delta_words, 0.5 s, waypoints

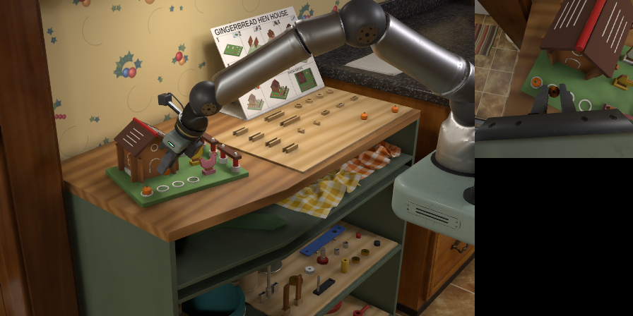R -174 672 1383, -47 85 24, 45 0 89, 20. Base. Camera 748, 0 43 90, 100 1 0

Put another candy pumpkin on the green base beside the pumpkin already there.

R left 4 down 27 near 3 tipaway 0 close 6 B500500500
